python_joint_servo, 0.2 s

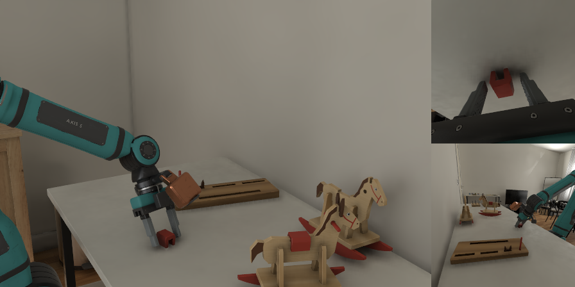R joints 22 -25 144 -31 58 91, 321 -207 779, -5 -45 -89, 99 -11 1, 60. Camera -505 -1079 1410, 72 62 -30, 65 -76 0
arm.servo_j([0.377, -0.440, 2.512, -0.539, 1.005, 1.588])
arm.gripper.move(0.060)

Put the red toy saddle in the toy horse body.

arm.servo_j([0.378, -0.441, 2.512, -0.538, 1.005, 1.586])
arm.gripper.move(0.020)
